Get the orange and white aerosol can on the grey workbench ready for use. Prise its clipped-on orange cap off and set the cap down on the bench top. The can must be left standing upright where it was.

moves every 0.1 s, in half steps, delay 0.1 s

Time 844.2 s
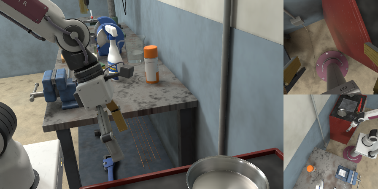C524 R481596396530595489501488401144

hold
R504494509500498500500
R507484523501496497495
R516472543503494497500
R525464559505492496496
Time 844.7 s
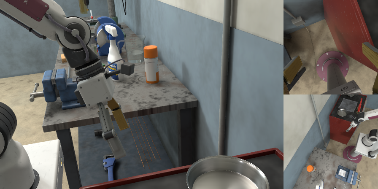C524 R482594400532594490502489401139

R536458576505488496500
R546456589506486493496
R551456602506484493500
R553458608507484491496
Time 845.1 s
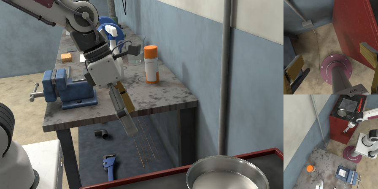C524 R489586415535593495510491401131

R550460611508484492500
R547462615508484492497
R543464619508484492500
R536468619507484491495
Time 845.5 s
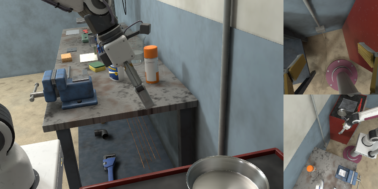C524 R498579435540592502519494402124

R533470621507484491500
R527472623507484491496
R523472625508484492500
R517474625508482492496
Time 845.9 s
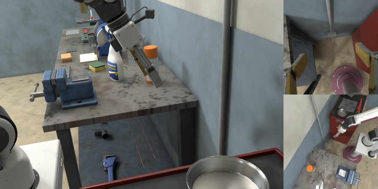C524 R503574457544590508528495404115

R513476626508482492500
R509478626508484492496
R505480628507484491500
R499482628507484491500
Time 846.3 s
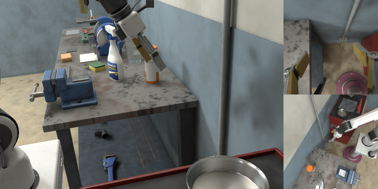C524 R505570476546587515536497407107

R495484628508484492500
R490486628508484492500
R486488627510484492500
R481490627510482492500
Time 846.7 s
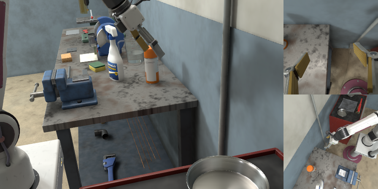C524 R503567502549584524545499411107

R480490625508482492500
R477494627508484492500
R475496627507484491500
R472500626507484491500
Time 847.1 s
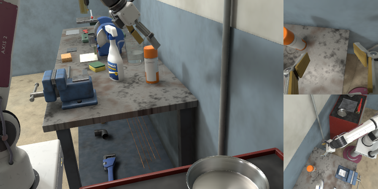C524 R499566525550581532554500416107

R471504624507484491500
R470508625508484492500
R471514623508484492500
R475522618507486495500
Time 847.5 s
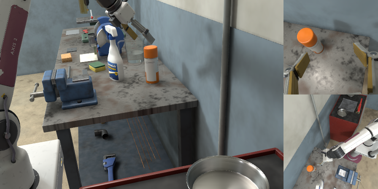C524 R494567547550577539562500421107

R486530603505490496500
R497536586
R506534562
R511532543
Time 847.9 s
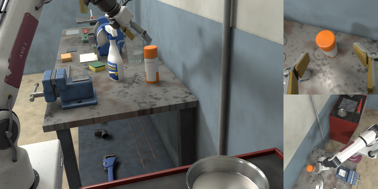C524 R493573563550576542565500424107

R512522523
R508512510
hold
hold
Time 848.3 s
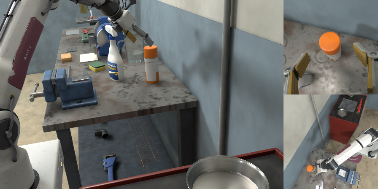C524 R494576566550575543565500424107

R500502500
R504514505
R508528510
R518544516
R523552523500500500489
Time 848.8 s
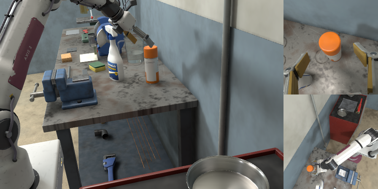C524 R495578567550575543565500424107

R529562529
R533564532500500500483
R534562529
R530552526500500500493
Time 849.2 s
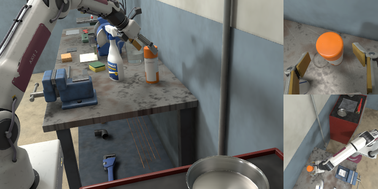C524 R500589572550576543565500424089

R524540521
R517528515
R510516509
hold
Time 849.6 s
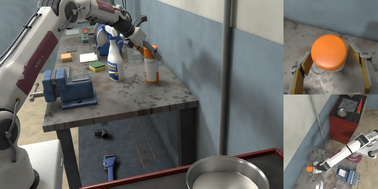C524 R504596576550576542565500424086

hold
R500500500502500499473
hold
hold
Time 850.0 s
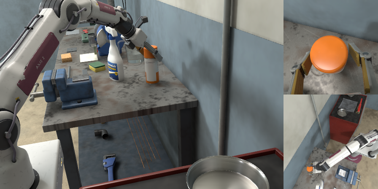C524 R505597576550575543565500424086

hold
hold
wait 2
R500500500500500500494
hold
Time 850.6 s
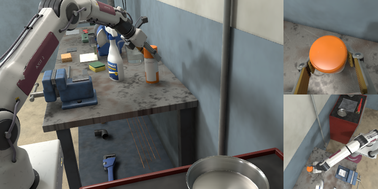C524 R505597576550575543565500424064

hold
hold
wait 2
R505498496503506503500
R511496491508512508500
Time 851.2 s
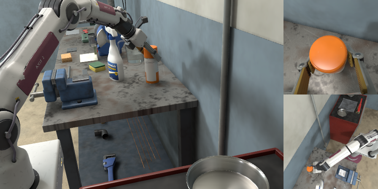C524 R505597576550575543565500424064

R519494483515522511500
R523494477521526515500
R523494473524530516500
R522496469526530515500
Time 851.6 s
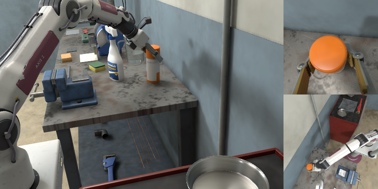C524 R509596572550574544552515416064

R517498469525532513500
R514500466526532511500
R511500465526532511500
R509502464526530511500
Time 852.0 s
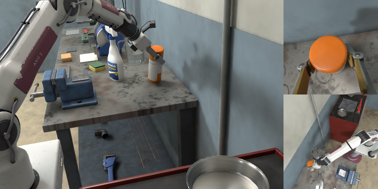C524 R512596567554570547534533412064

R506504467525530509500
R502504469525528507500
R497506471522526506500
R495506472521524504500
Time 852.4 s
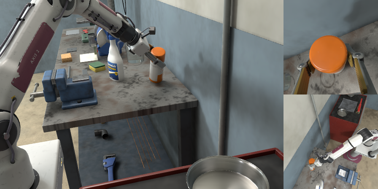C524 R512597561558566548517548414064

R494506474521522504500
R494508474520522502500
R494508474520522502500
R492510475520522502500
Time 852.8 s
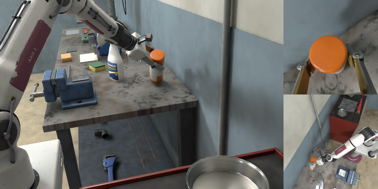C524 R511598557564560548505559419064

R489510474522524502500
R485512474524526501500
R483512475523526499500
R484512478521522498500
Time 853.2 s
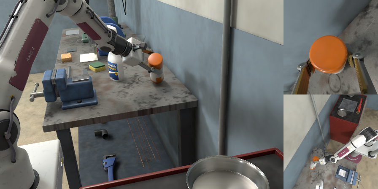C524 R509600552571554546493570429064

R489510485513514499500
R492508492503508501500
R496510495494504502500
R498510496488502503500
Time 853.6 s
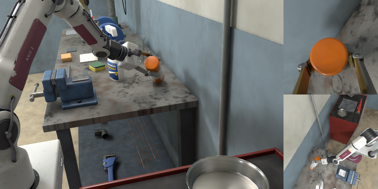C524 R507601550574551543489573433064

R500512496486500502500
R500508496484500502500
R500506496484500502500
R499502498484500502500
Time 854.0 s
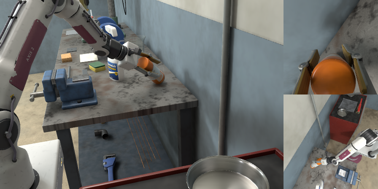C524 R507603549574556539488567427058

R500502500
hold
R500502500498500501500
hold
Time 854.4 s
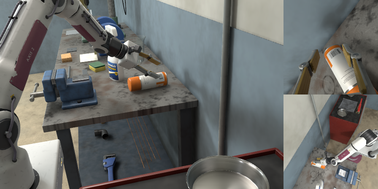C524 R507603549573558536487563424058

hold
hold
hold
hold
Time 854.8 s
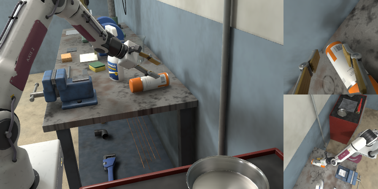C524 R507603549573558536487563423058

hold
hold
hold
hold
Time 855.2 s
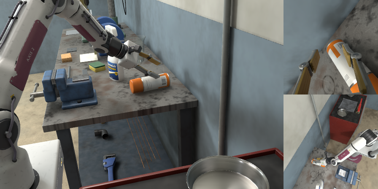C524 R507603549573558536487563423058

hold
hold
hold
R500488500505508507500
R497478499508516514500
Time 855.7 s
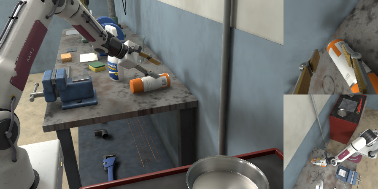C524 R507603549573558536487563423058

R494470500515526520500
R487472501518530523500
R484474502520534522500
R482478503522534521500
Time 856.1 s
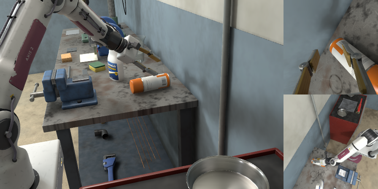C524 R506598549571564530468567433058

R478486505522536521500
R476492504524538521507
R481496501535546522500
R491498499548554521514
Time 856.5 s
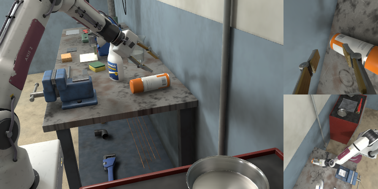C524 R502596550568569524446570453058

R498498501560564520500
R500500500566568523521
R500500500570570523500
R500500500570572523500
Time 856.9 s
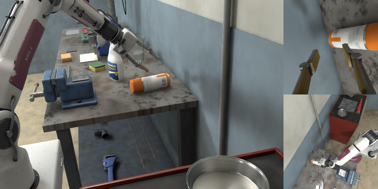C524 R502596550568570523429570496058

R500500500570572523521
R500500500566568523500
R500502500560562520506
R494508500550552516500
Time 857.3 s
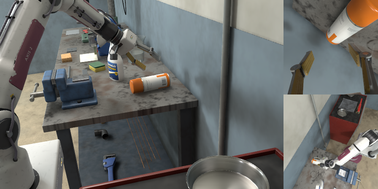C524 R502596550568570523433545560090

R488518498540542514507
R481530497533534512500
R480538498532532510500
R478544498532532510500
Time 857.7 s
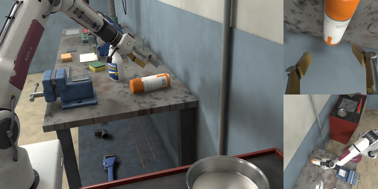C524 R499599550568570523450521584100

R480544500530532509500
R487540499525526509500
R493530499518518506500
R497516499510510504500
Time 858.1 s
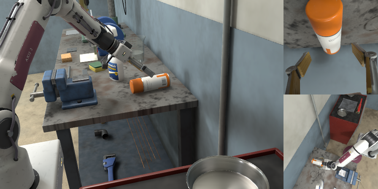C524 R497606550568570523464505593100

hold
hold
hold
R503514501
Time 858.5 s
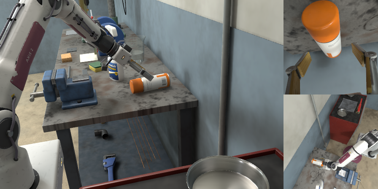C524 R496608550568570523468500595100

R504528500
R507546501
R510552502500500500493
R513554505
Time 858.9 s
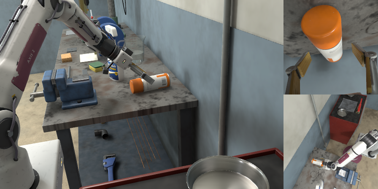C524 R497614550568570523468500595100

R516550506500500500490
R518542506
R515532505
hold
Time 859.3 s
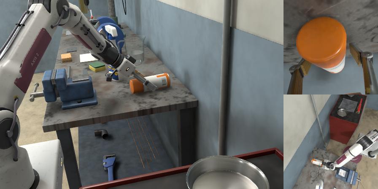C524 R500622551568570523468500595090

R503508501
hold
R500500500500500500469
hold
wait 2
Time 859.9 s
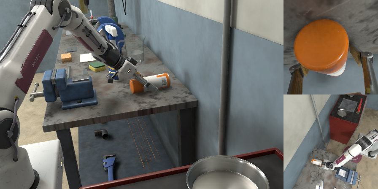C524 R500623551568570523468500595090

hold
hold
hold
hold
R500498500500500500493
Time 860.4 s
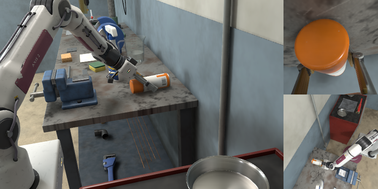C524 R501623551568570523468500595064

R500490500
R500478500499498498500
R501460502495492498500
R499446503488484496500
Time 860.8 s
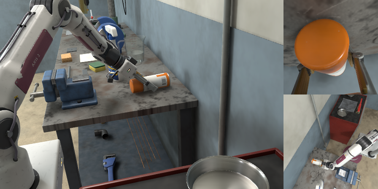C524 R501621551568570523467500595064

R500432506482474494500
R499422509477468492500
R502422514475464491500
R504426520475462491500
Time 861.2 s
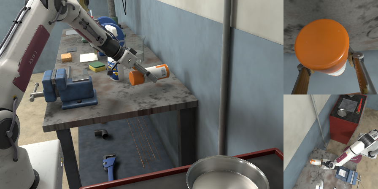C524 R500610552566570526453512587064

R505436524475462491500
R506450526474462489500
R507464527476462488500
R507476527475460487500
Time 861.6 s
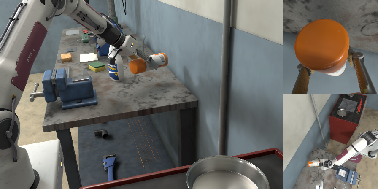C524 R501599556564571529435528571064

R505488517470458484500
R501494508462454481500
R501498502453444474500
R500498500444434469500
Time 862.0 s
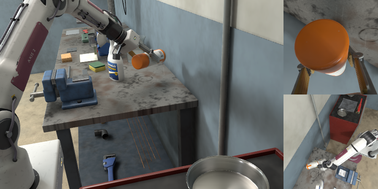C524 R502597559562571532424547544064

R500498500439428467500
R500498500437428468500
R500498500437428468500
R500498500437428468500
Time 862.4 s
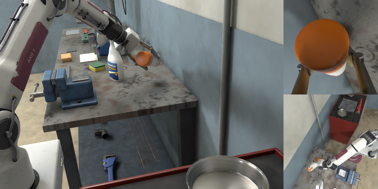C524 R502597559562571532428568488064

R500498500439428467500
R498498501436428466500
R498498501436428466500
R498498501442434470500
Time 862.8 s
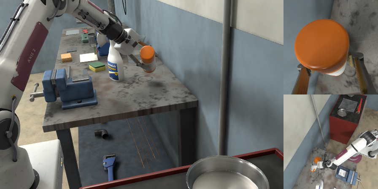C524 R502597559562571532454567441064

R500498500450442473500
R502498510461450479500
R504500520470456484500
R507500532475460487500
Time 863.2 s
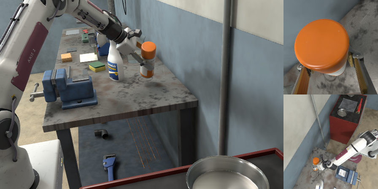C524 R502597560562571533496545411064

R507502538478460488500
R508502544478460488500
R508504544479460487500
R507508543479460485500
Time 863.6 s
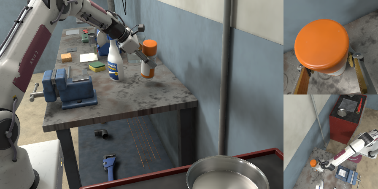C524 R504598567559572537522530407064

R507510538479460485500
R505514533479460485500
R504518526480462484500
R503520518483464485500
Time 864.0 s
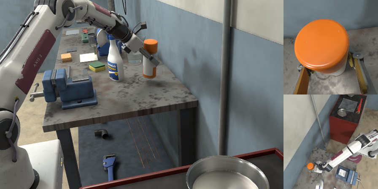C524 R505600574556572541546515412064

R502520514484468487500
R501518508487474490500
R500516504490482491500
R500510500
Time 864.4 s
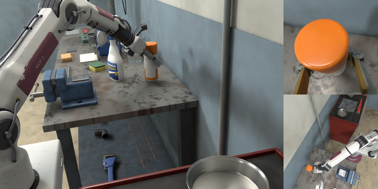C524 R505604576553572545562503422064

R500504500497496497500
hold
hold
hold
